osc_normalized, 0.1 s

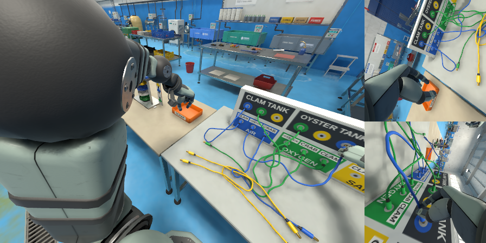R 674 -297 975, 77 -6 -64, 15 99 8, 0, tips 13 30 104, 14 45 106, 5 38 53, -8 36 46. L 465 278 1081, 9 19 -98, -91 41 -1, 11, tips 12 -23 105, 13 -56 105, 5 -36 62, -8 -34 55. Base. Head 35 41. Camera 121 47 1369, 61 43 -66, 57 -82 0

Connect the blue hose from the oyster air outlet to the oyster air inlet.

[0.000, 0.001, 0.017, 0.009, 0.052, -0.007, 1.00, 0.000, 0.000, 0.000, 0.000, 0.000, 0.000, 0.000, 0.000, 0.000, 0.000, 0.000, 0.000, 0.000, 0.000, 0.000, 0.000, 0.000, 0.000, 0.73, 0.000, 0.000, 0.000, 0.000, 0.000, 0.000, 0.000, 0.000, 0.000, 0.000, 0.000, 0.000, 0.000, 0.000, 0.000, 0.000, 0.000]
